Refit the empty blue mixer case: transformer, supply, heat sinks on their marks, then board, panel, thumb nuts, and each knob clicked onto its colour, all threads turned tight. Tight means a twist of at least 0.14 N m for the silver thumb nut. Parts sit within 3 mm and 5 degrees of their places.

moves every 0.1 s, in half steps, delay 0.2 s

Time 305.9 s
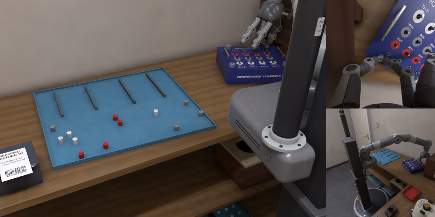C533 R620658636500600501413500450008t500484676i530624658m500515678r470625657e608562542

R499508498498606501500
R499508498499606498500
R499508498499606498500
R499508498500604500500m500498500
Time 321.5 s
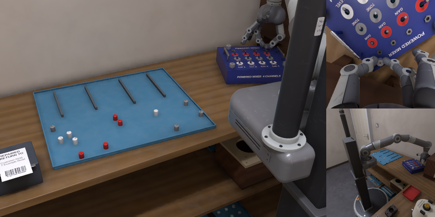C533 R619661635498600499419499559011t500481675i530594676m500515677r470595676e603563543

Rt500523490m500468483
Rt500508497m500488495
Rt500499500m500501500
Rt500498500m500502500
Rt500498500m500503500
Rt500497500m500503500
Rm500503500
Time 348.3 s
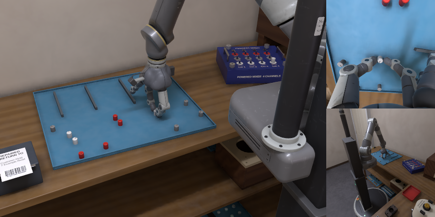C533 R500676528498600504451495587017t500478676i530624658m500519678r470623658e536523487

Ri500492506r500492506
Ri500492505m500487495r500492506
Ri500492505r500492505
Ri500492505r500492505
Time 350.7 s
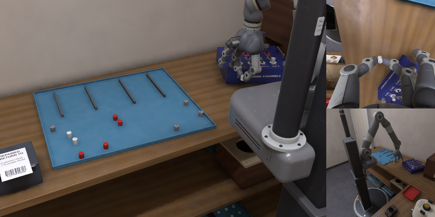C533 R581657560497600503452496588010t500481675i530595676m500514677r470595676e584507498

R566490607
R565490606
R559490598
R549494583
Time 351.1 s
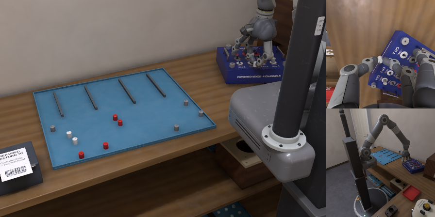C533 R597654583497600503452496588010t500481675i530595676m500514677r470595676e590514510

R532504553
R516514528
R505512511
R501506504
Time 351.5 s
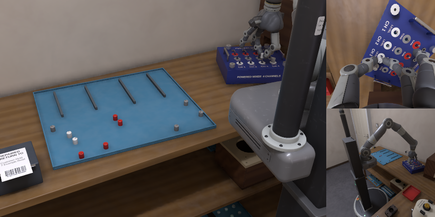C533 R606654599497600503452496588010t500481675i530595676m500514677r470595676e595523520

hold
R500500500
hold
hold
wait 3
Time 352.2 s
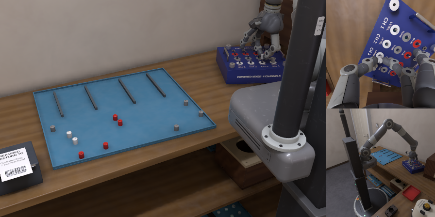C533 R607656600498600504452496588010t500481675i530595676m500514677r470595676e595525521

R500508500
R500514500
R500516500
R500514500
hold
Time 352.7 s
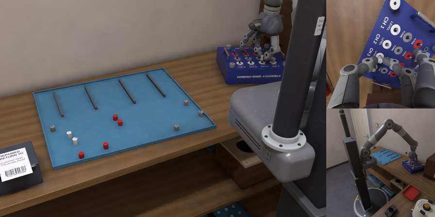C533 R607658600498600504452496588010t500481675i530595676m500514677r470595676e595525522

R500502500
hold
hold
Rt500505498m500493497
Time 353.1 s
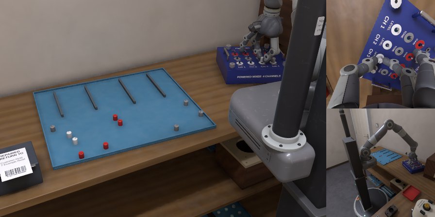C533 R607659600498600504452496588010t500481675i530595676m500514677r470595676e595526523

R500502500t500499500m500499500
R500504500t500498500m500501500
R500502500t500497500m500502500
R501492497t500497500m500503500
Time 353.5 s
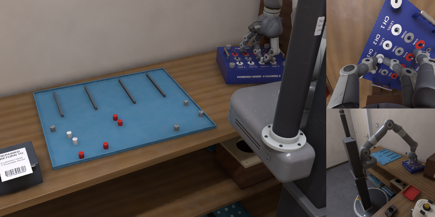C533 R607660600498600504452496588013t500480675i530595676m500516677r470595676e595527523

R501484497t500501500i500502499m500501500r500502499
R501480497t500501500i500511495m500502500r500511494
R499480498t500500501i500519490m500502500r500517491
R500488500i500517490r500517490
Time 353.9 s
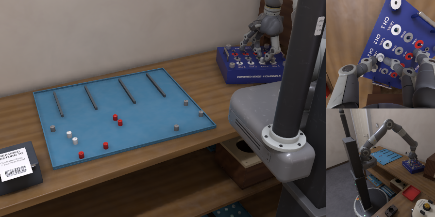C533 R607657600498600504452495588017t500478675i530596675m500518677r470596676e595526522

Ri500515490m500502501r500516489
Ri500512491r500513490
R500500500t500504500i500510492m500497501r500511491
Rt500505500m500495500r500506495
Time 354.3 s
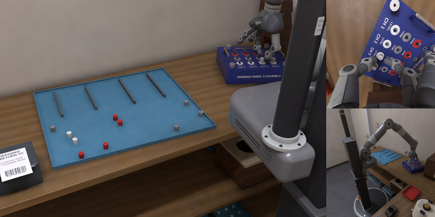C533 R607655599498600504452496588019t500477676i530617663m500520678r470616664e595524521

Rt500505500m500495500
Rt500505500m500494500
Rt500505500m500495500
Rt500505500m500494500
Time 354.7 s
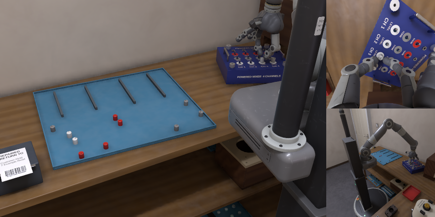C533 R607655599498600504452496588010t500482676i530624657m500516678r470625657e595524521

Rt500505500m500494500
Rt500505500m500495500
Rt500501500m500498499
R500502500t500509496i500497503m500486493r500497503
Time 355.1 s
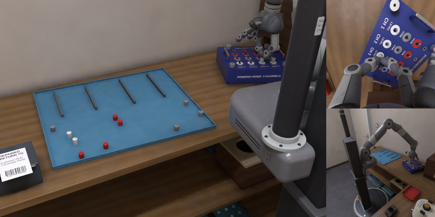C533 R607655599498600504452496588000t500487676i530624657m500509679r470625657e595524521

R500504500t500505498i500493506m500492497r500493506
R500512500t500503499i500493506m500495498r500493506
R500522500i500492506r500493505
R501532497i500493505m500496499r500494504
R502538496t500508497m500488496r500495503
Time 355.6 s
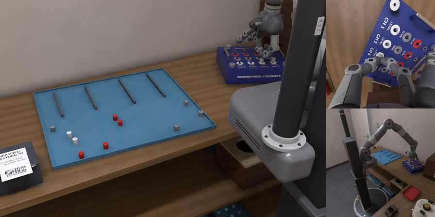C533 R607656600498600504452495588000t500488676i530619662m500507677r470619662e595525521

R502538496t500520490i500495503m500472486r500495503
Rt500531482i500493504m500459473r500493505
Rt500532481i500492505m500457471r500492505
Rt500530482i500492505r500492505
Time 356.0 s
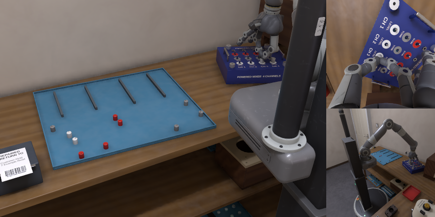C533 R606657600497600505452494587000t500488676i530612667m500506675r470612666e595525522

R501532494t500529483i500494504m500457472r500493504
R501516494t500521489i500502499m500468482r500502499
R501496494t500506497i500515491m500490496r500514491
R493476490497502499500t500487501i500516489m500515502r500519487
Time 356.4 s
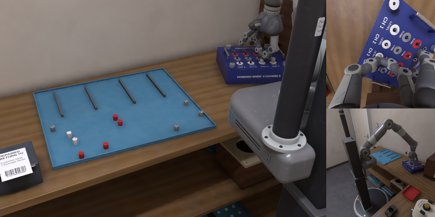C533 R606657600498600505452494588000t500490674i530603672m500506675r470603672e595525522

R477462484t500485501i500514490m500517502r500516489
R447472468500506500500i500505496m500515502r500510492
R418494452500510500500t500493501i500506495
R400504442499512498500i500505496
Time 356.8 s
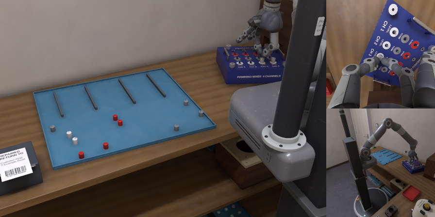C533 R604652598498600504453495588011t500482675i530616664m500516677r470620661e594522519

R395504438499512498500i500505496
R394506437500512500500
R394506437498512501500
R394506437498510501500i500502498
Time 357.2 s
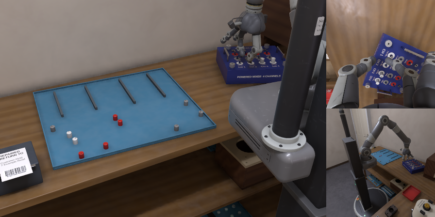C533 R584652586499600504461496592024t500475676i530623659m500523678r470624658e583516511

R392506438500510500500
R394508437500512500500
R394506437498512501500i500503497e444496463
R394506437498512501500
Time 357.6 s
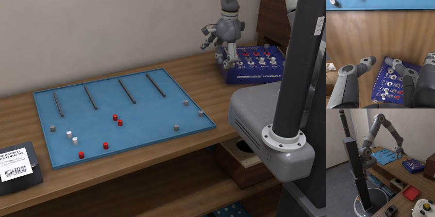C533 R560654572499600504469495595024t500475676i530623659m500523678r470624658e572512502

R395506438500512500500
R394506437500512500500
R394506437500510500500
R395506438498510501500
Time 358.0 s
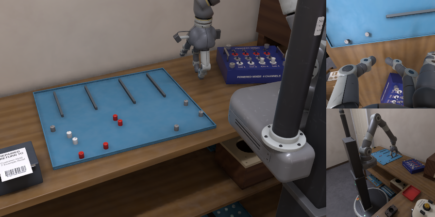C533 R536655558499600504479496598024t500475676i530622659m500523678r470624658e560511494

R394506437498512501500
R392506438500512500500
R394508437501512502500
R394506437501512502500
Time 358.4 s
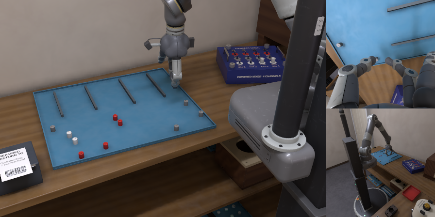C533 R512656544500600504488496599024t500475676i530622659m500523678r470624658e548513486

R395506438498512501500
R393506440498510501500
R395506438500510500500
R394506437501512502500
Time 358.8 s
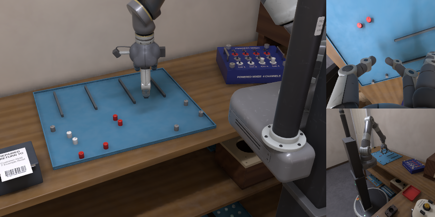C533 R488658530500600504497496600024t500475676i530622659m500523678r470624658e536518477

R394506437501512502500
R395506438500510500500
R395506438498510501500
R394506437499512503500
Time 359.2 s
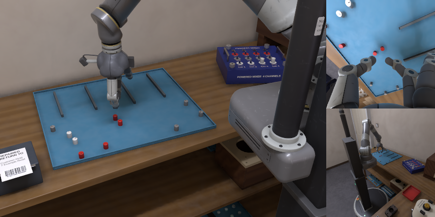C533 R464659516501600504506495600024t500475676i530622659m500523678r470624658e525526468

R398508439501512502500
R410518446501510502500
R427528458499508503500
R457534476
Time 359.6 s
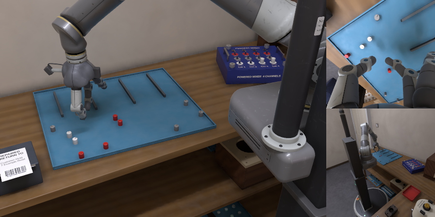C533 R441660502502600504515496599024t500475676i530622659m500523678r470624658e514538461

R484532491
R497518499
hold
R501500502
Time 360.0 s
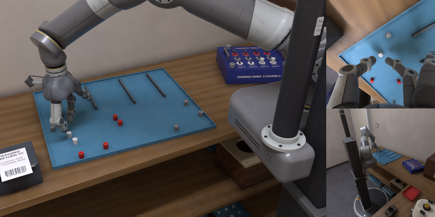C533 R430667495501600504519496598024t500475676i530622659m500523678r470624658e508548459

hold
hold
hold
R501516502
R502534503t500501500i500502498
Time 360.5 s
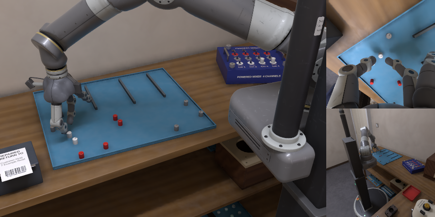C533 R430668495501600504519496598024t500475676i530622659m500523678r470624658e508549459

R501538504502502499500t500504499m500495499r500500499
R499530503t500502500m500498500r500501499
R500516500t500504499i500502498m500494499r500501499
R503504501t500500501i500505496m500501500r500503497
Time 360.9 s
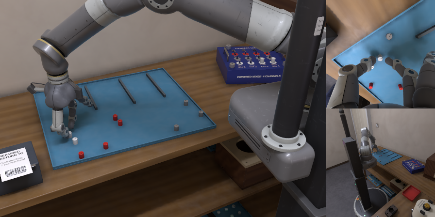C533 R430674496501600504519495598023t500476676i530621660m500522678r470623659e506552460

Rt500499500r500504496
Rt500503500i500503497m500498501r500503497
Rt500505500
Rm500496500
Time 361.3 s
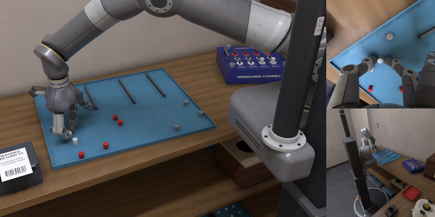C533 R430676496501600505520495598019t500478676i530624658m500520677r470621660e506553460

Rt500505500m500495500
Rt500502499m500495498
Rt500506497i500495505m500489495r500501499
Rt500510495i500493506m500483492r500497503
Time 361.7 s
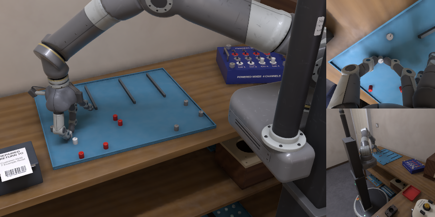C533 R430676496501600505520495598013t500481676i530624657m500518679r470621661e506553460

Ri500493506m500483493r500493505
Rt500511496i500492506r500492506
Ri500492506r500492506
Ri500492506r500492505
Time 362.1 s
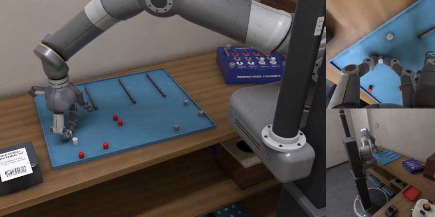C533 R430676496501600505520495598010t500482675i530619662m500516677r470617664e506553460

Ri500492505r500495504
Ri500492505
R501496502r500496502
R507478500i500494503r500498501
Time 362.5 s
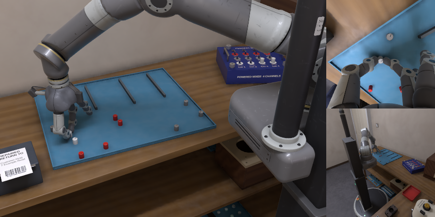C533 R430676496501600505520495598010t500482675i530609669m500516677r470607671e506553460

R521458503
R555458506i500496502r500497501e531438489
R592470510500502500500i500495502e542424491
R614482512r500496502e549418498
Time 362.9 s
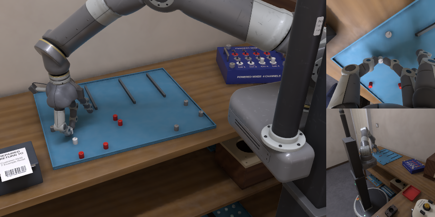C533 R432671496501600505520495598010t500482675i530601674m500516677r470605672e508549459

R623486513499502498500i500496502r500495502e553424503
R624490512
R624492512499504498500r500496502
R626490514
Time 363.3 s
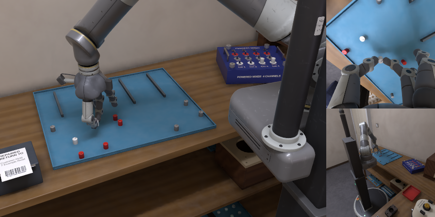C533 R456667499500600505521495598010t500482675i530596676m500516677r470600674e518531458

R627490512
R627490515501502497500
R623492518501504497500
R622492526
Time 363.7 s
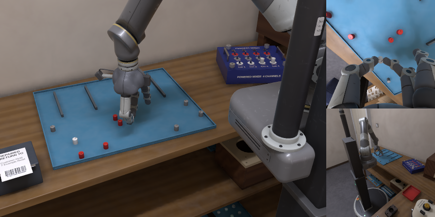C533 R484664502500600504522496597010t500482675i530595676m500516677r470596676e532518461

R622490533499502498500
R617490541499504498500
R615490548
R612490557501502497500
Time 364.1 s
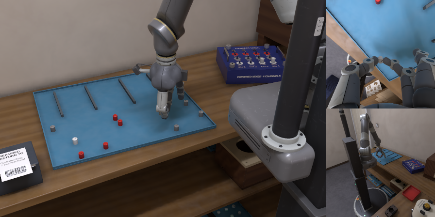C533 R511662507500600504524496597010t500482675i530595676m500516677r470596676e545509466

R607490565
R601490574500504500500
R596492580
R589490587501502497500
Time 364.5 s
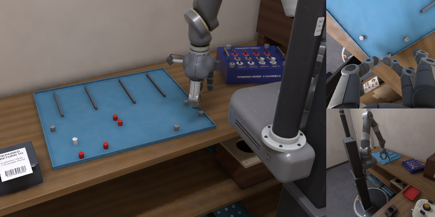C533 R536660519501600505526495596010t500482675i530595676m500516677r470596676e558504474

R583490593501502497500
R576490601502504499500
R573492603
R568492604
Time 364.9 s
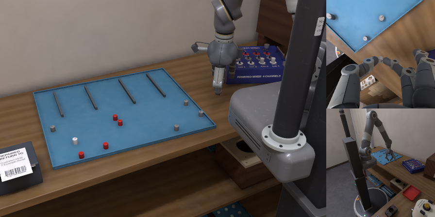C533 R556658539501600504528496596010t500482675i530595676m500516677r470596676e566505485

R567492605502502499500
R566490607502504499500
R566490607
R566492607500502500500
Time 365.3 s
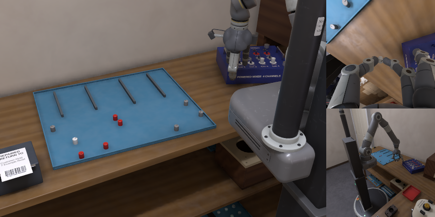C533 R572656562501600504530496595010t500482675i530595676m500516677r470596676e571509498

R565492603500502500500
R560492595502502499500
R551494582
R532504553503502501500
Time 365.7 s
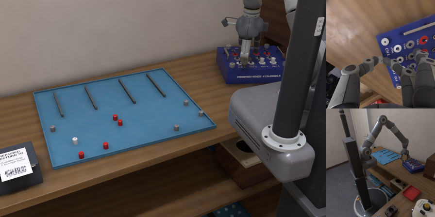C533 R587654586501600503532497595010t500482675i530595676m500516677r470596676e577518511

R515516526
R507514510
R501506504502500499500
hold
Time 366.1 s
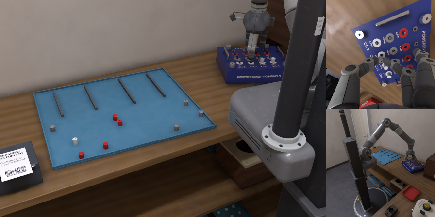C533 R595655598501600504533496594010t500482675i530595676m500516677r470596676e580525520

hold
hold
hold
hold
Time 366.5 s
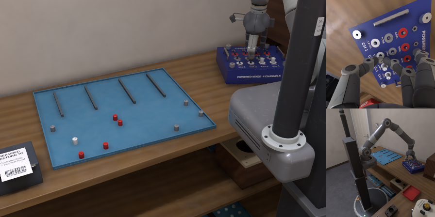C533 R595656599502600504533495594010t500482675i530595676m500516677r470596676e580525520

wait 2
R500508500
R498514501
R498516501
R500512500
hold
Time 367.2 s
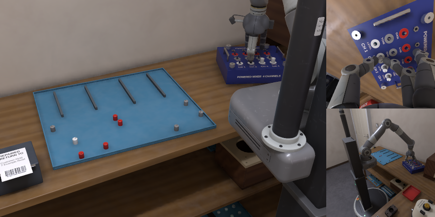C533 R595658599502600504533495594010t500482675i530595676m500516677r470596676e580526521

hold
R500500500
hold
Rt500508497m500488496r500499500
Rt500503499m500496499
R500502500t500499500m500501500r500501500
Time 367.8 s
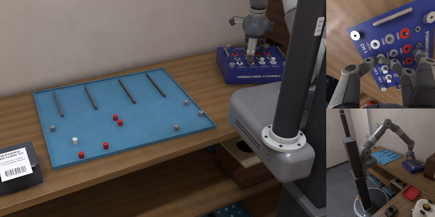C533 R595659599502600504533495594010t500482675i530595676m500516677r470596676e580527521

R500504500t500498500m500502500r500501500
Rt500496500m500503499
R502494499
R502484499t500499500m500499500
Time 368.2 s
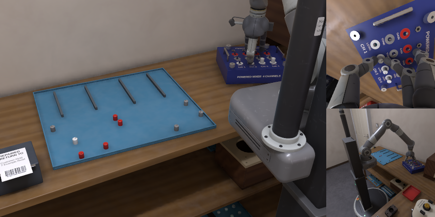C533 R595660599502600504533495594015t500481676i530595676m500518678r470596676e580527522

R502478499i500513493m500499500r500513493
R500480500i500517491m500500501r500520488e494492492
R499488498t500499500i500518489r500520487e492496496
Ri500514490r500514490
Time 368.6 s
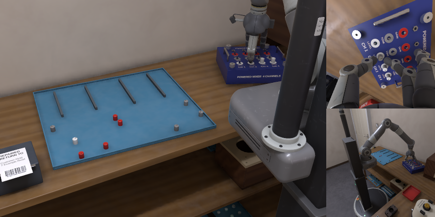C533 R595656599501600505533495594017t500479675i530602673m500519678r470603673e580525520

R500500500i500510492r500510492
Rt500504500i500510492m500495500r500507494
hold
Rm500494500
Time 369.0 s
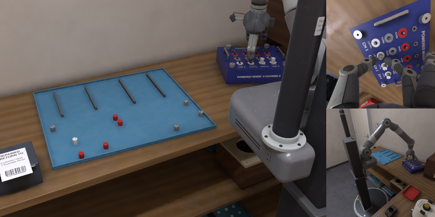C533 R595655599502600504533495594018t500478676i530619662m500520678r470621660e579525520

Rt500504501m500494500
Rt500504501m500494500
Rt500505500m500494500
Rt500506500m500495500
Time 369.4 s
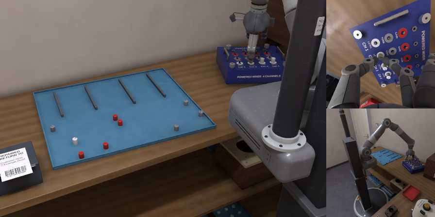C533 R595655599502600504533495594006t500483676i530625657m500512678r470624657e579525520

Rt500506500
Rt500503499m500495498
R500502500t500513494i500497502m500479490r500496504
R500504500t500508496i500491508m500487494r500493506
R500512500t500503499i500493506m500495498r500493506
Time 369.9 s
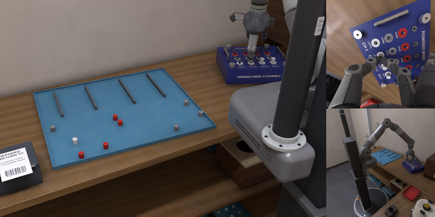C533 R595655599502600504533495594000t500488677i530625657m500508679r470624657e579525520

R500522500t500502499i500492506m500496498r500492506
R499532498i500495503r500493505
R499540496t500508496i500500499m500489495r500496503
R499538496t500520490m500473486r500496502
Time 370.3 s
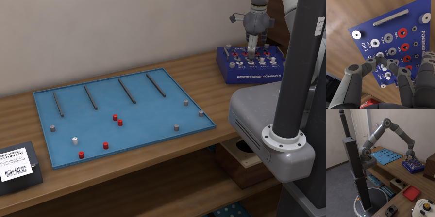C533 R595656599502600505533495594000t500488676i530615665m500506677r470617664e579526520

Rt500531483i500504497m500460474r500495503
Rt500532482i500502499m500457472r500493505
Ri500501500r500492505
R498532494t500530483m500458473r500493504
